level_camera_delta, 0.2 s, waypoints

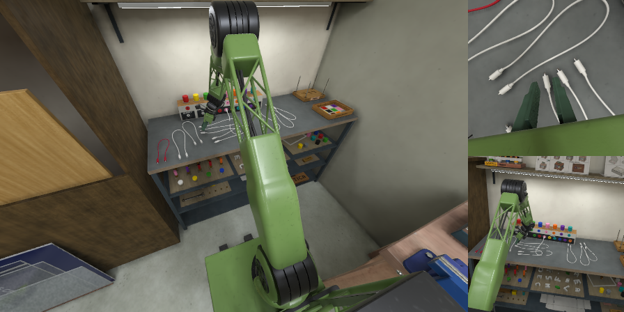R -209 608 868, -46 89 -3, -9 -1 100, 24. Base. Camera 648, 0 71 71, 100 0 0

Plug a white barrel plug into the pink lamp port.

R497504497499500500500 B500500500
